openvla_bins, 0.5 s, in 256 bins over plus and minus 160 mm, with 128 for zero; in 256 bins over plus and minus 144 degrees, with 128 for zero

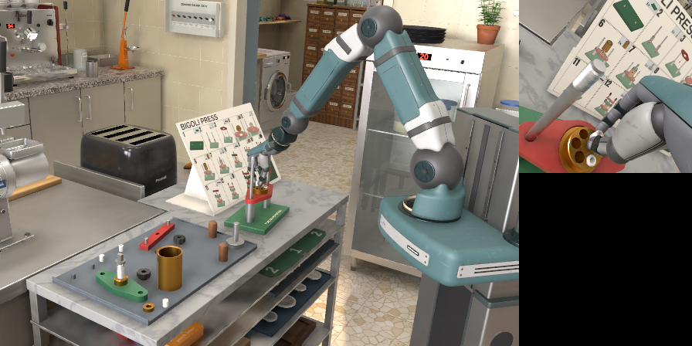R -5 22 1610, -6 94 33, -70 -28 66, 1, tips 16 35 124, 16 57 125, 7 45 62. Base. Camera 670, 6 -94 -33

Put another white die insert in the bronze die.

128 119 125 128 128 128 19 127 120 130 127 136 130 128 128 128 128 128 128
